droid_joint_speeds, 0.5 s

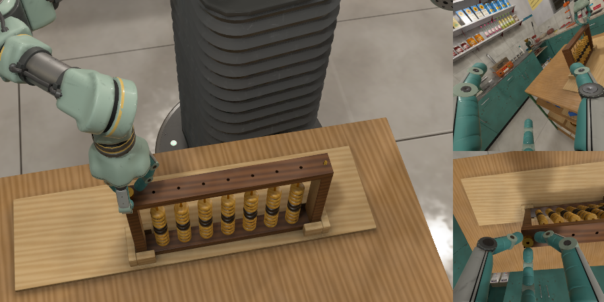R joints 99 59 -87 92 -129 125 123, 499 -387 1059, 0 0 -100, 69 73 0, 24, tips 0 -19 146, 17 10 146, -19 10 147. L joints 15 35 35 118 -110 95 -150, 463 327 1140, 67 -74 -7, -74 -67 -4, 142, tips 0 82 147, 71 -41 147, -71 -41 147. Torso joints 385. Camera 1042 -401 2013, -50 17 -85, 31 95 0

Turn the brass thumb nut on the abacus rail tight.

[0.08, 0.01, -0.11, 0.01, 0.08, -0.08, -0.74, 0.81, 0.000, -0.005, 0.000, 0.003, 0.000, 0.000, 0.000, 0.000, 0.000, 0.00, 0.00, 0.00, 0.00, 0.00, 0.00, 0.00, 0.00, 0.000, 0.000, 0.000, 0.000, 0.000, 0.000, 0.000, 0.000, 0.000, 0.000]
